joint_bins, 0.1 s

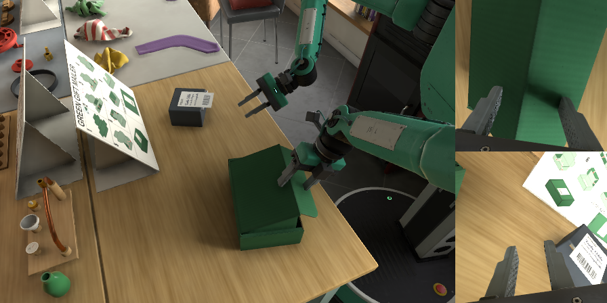R joints 95 62 -122 128 -1 -52 53, 604 -251 118, 89 17 -42, 44 -60 67, 30. L joints 120 18 -127 120 74 -57 14, 535 51 133, 43 -1 -90, -90 2 -43, 65. Torso joints 590. Base. Camera 746 473 798, -7 -64 -77, -99 15 -3

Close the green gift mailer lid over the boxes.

145 116 118 116 165 145 107 70 130 129 129 125 139 130 119 151 128 128 128 128
